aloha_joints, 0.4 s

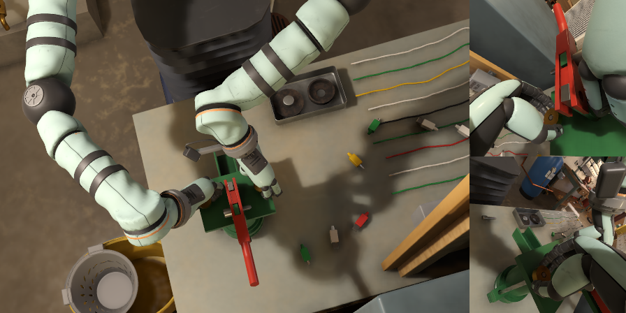R joints 85 37 -57 54 150 -109 -44, 571 -104 219, 0 1 -100, -39 92 1, 21, tips 13 23 104, 19 55 105, 5 56 104. L joints 111 27 -97 81 103 -99 140, 572 7 217, 0 0 -100, -87 -50 0, 21, tips 12 -23 104, 20 -56 105, 5 -56 105. Torso joints 245. Base. Camera 879 -21 1303, -33 0 -94, 26 96 -9
[1.936, 0.467, -1.685, 1.407, 1.806, -1.724, 2.443, 0.26, 0.012, -0.023, 0.104, 0.020, -0.056, 0.105, 0.005, -0.056, 0.105, 1.477, 0.646, -0.998, 0.937, 2.616, -1.907, -0.768, 0.25, 0.013, 0.023, 0.104, 0.019, 0.055, 0.105, 0.005, 0.056, 0.104, 0.245, 0.000, 0.000, 0.000]

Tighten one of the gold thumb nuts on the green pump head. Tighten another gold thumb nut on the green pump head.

[1.893, 0.534, -1.633, 1.489, 1.679, -1.628, 2.250, 0.08, 0.013, -0.029, 0.102, 0.019, -0.052, 0.104, 0.005, -0.053, 0.104, 1.439, 0.724, -0.997, 1.094, 2.492, -1.706, -0.631, 0.06, 0.015, 0.042, 0.097, 0.018, 0.045, 0.102, 0.005, 0.046, 0.101, 0.245, 0.000, 0.000, 0.000]
